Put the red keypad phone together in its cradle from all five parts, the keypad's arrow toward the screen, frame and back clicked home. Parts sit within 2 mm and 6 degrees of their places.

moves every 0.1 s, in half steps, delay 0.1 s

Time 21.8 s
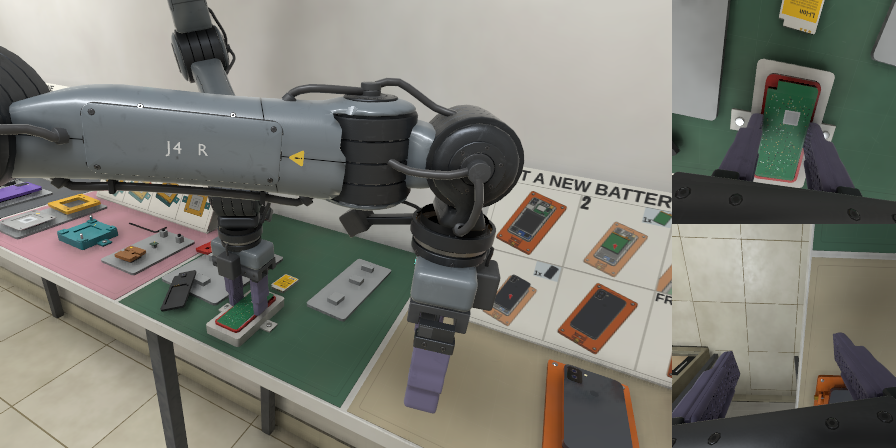C525 R526577330500600500525500597094e437518318 L467614398504600506589500455042e432515466

hold
hold
L500500500500500500515
L500500500500500500508
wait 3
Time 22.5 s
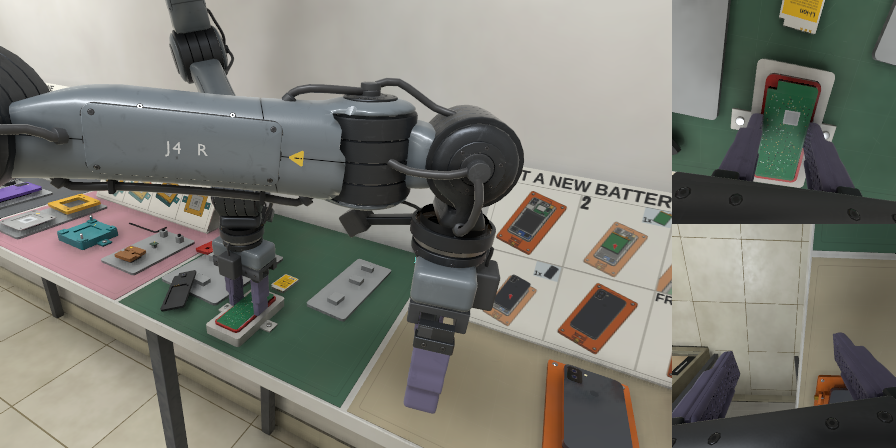C525 R526577330500600500525500597094e437518318 L467614398503600505589500455042e432515465

hold
hold
hold
L500494500500500500505
L500488500500498500500
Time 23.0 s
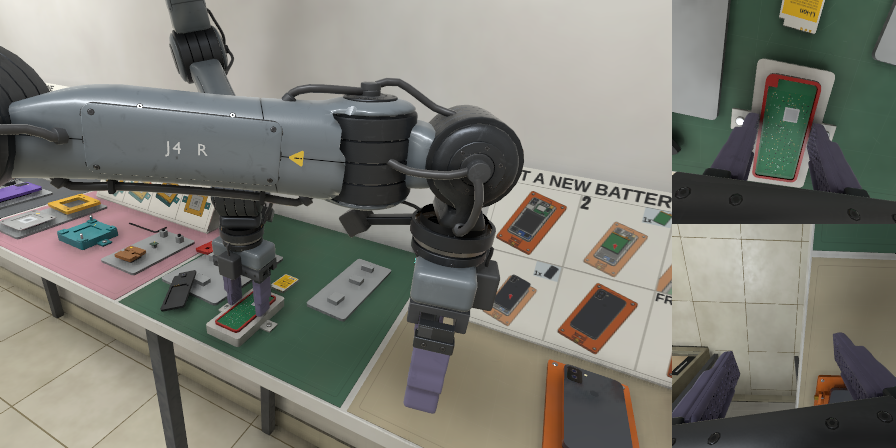C525 R526577330500600500525500597094e437518318 L467613398503600505589500455050e431515466

L491482504501496497500
L479478506500492496500
L458480514500484494500
L441486519500476489500
